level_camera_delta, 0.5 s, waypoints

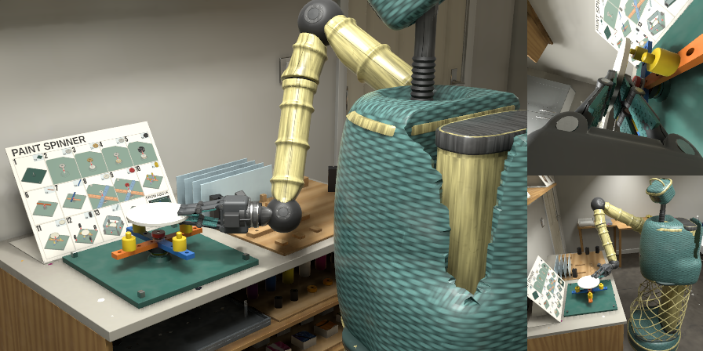R -188 603 1658, -100 1 4, 1 100 0, 9. Base. Camera 731, 0 29 96, 100 1 0

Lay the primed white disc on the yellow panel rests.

R500502500500500500496 B500500500
